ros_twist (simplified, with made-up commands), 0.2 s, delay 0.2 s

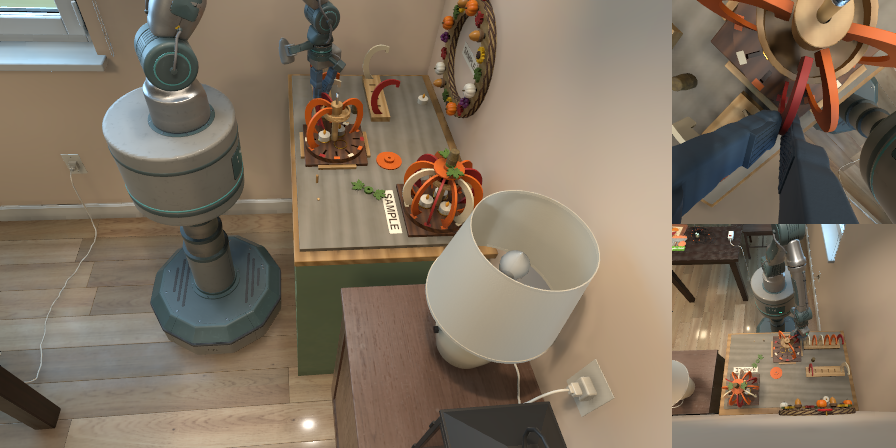R 410 154 967, -1 0 -100, -87 -50 1, 5. Base. Camera 321 -988 1755, 10 63 -77, 99 -8 6

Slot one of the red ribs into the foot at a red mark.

twist: {linear: {x: 0.000, y: 0.000, z: 0.000}, angular: {x: 0.00, y: 0.00, z: 0.00}}
gripper: {position: 0.020}
cmd_vel: {linear: {x: 0.000, y: 0.000}, angular: {z: 0.00}}
